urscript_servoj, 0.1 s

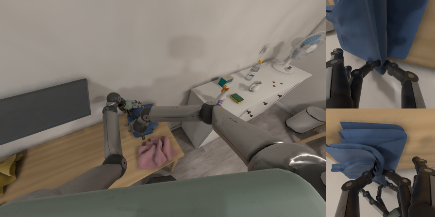R joints 60 6 -93 87 -50 -57 37, 536 123 89, 54 19 -82, -34 94 -1, 4, tips 0 -18 144, 23 78 145, 0 4 143, -23 87 141. L joints 23 -10 15 82 -26 -84 -58, 663 176 95, 34 -22 -91, -25 92 -32, 1, tips 0 14 143, 23 -88 141, 0 -5 145, -23 -78 145. Torso joints 829. Base. Head -6 52. Camera 130 -7 768, 61 -6 -79, -10 -99 0
servoj([1.0553, 0.0988, -1.6318, 1.5112, -0.8736, -0.9887, 0.6519]) # right
rq_move(247) # right
set_thumb([0.000, -0.018, 0.144]) # right
set_index([0.023, 0.078, 0.145]) # right
set_middle([0.000, 0.004, 0.143]) # right
set_ring([-0.023, 0.087, 0.141]) # right
servoj([0.4010, -0.1680, 0.2653, 1.4286, -0.4610, -1.4730, -1.0189]) # left
rq_move(252) # left
set_thumb([0.000, 0.014, 0.143]) # left
set_index([0.023, -0.088, 0.141]) # left
set_middle([0.000, -0.005, 0.145]) # left
set_ring([-0.023, -0.078, 0.145]) # left
set_torso([0.829])
set_base([0.000, 0.000, 0.0000])
set_head([-0.1050, 0.9077])

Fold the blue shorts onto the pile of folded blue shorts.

servoj([1.0422, 0.0645, -1.6546, 1.4746, -0.8364, -0.9951, 0.6398]) # right
rq_move(255) # right
set_thumb([0.000, 0.006, 0.132]) # right
set_index([0.023, 0.077, 0.145]) # right
set_middle([0.000, -0.025, 0.123]) # right
servoj([0.3966, -0.1747, 0.3351, 1.4148, -0.4967, -1.4535, -1.0574]) # left
rq_move(254) # left
set_thumb([0.000, -0.007, 0.132]) # left
set_middle([0.000, 0.027, 0.123]) # left
set_ring([-0.023, -0.079, 0.145]) # left
set_base([0.000, 0.000, -0.0002])
set_head([-0.1034, 0.9059])
